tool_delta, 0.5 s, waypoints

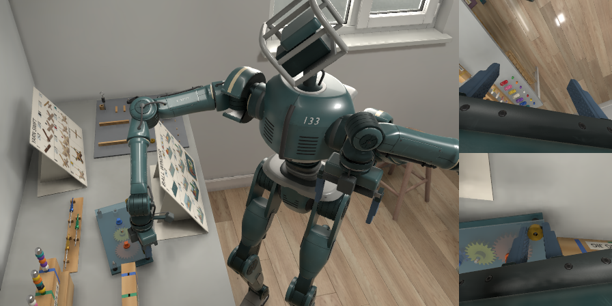R -249 1098 856, -1 100 0, 50 0 -87, 23. L 269 683 660, 0 100 0, 84 0 -54, 110. Base. Camera 1932, 1 63 78, 100 -2 0

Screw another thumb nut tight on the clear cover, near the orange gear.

R500500501500500630477 L500500500
